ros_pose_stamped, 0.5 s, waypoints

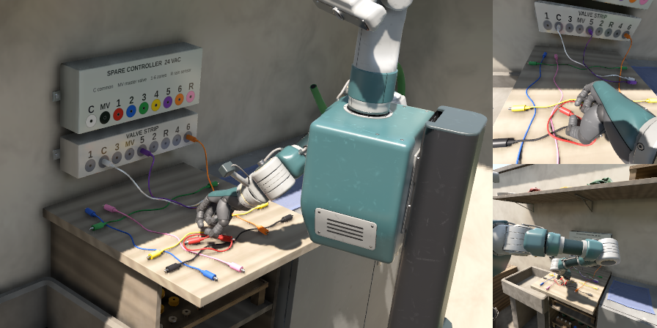R 429 -207 27, 29 36 -88, 77 -64 -1, 10, tips 17 29 106, 18 65 108, 6 43 74, -10 40 66, -21 39 60. Base. Camera -255 1251 864, 35 -86 -38, -91 -41 9
pose: {position: {x: 0.4286, y: -0.2072, z: 0.0269}, orientation: {x: -0.878, y: -0.414, z: -0.216, w: 0.106}}
gripper: {position: 0.0100}
thumb: {thumb_x: 0.0173, thumb_y: 0.0291, thumb_z: 0.1062}
index: {index_x: 0.0179, index_y: 0.0647, index_z: 0.1079}
middle: {middle_x: 0.0063, middle_y: 0.0434, middle_z: 0.0744}
ring: {ring_x: -0.0097, ring_y: 0.0404, ring_z: 0.0663}
little: {little_x: -0.0213, little_y: 0.0394, little_z: 0.0598}
base: {forward: 0.0000, left: 0.0000, turn_left: 0.000}

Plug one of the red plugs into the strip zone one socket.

pose: {position: {x: 0.4295, y: -0.2065, z: 0.0211}, orientation: {x: -0.879, y: -0.412, z: -0.216, w: 0.105}}
gripper: {position: 0.0099}
thumb: {thumb_x: 0.0179, thumb_y: 0.0282, thumb_z: 0.1059}
index: {index_x: 0.0179, index_y: 0.0648, index_z: 0.1080}
middle: {middle_x: 0.0062, middle_y: 0.0440, middle_z: 0.0742}
ring: {ring_x: -0.0097, ring_y: 0.0404, ring_z: 0.0664}
little: {little_x: -0.0211, little_y: 0.0395, little_z: 0.0597}
base: {forward: 0.0000, left: 0.0001, turn_left: 0.000}
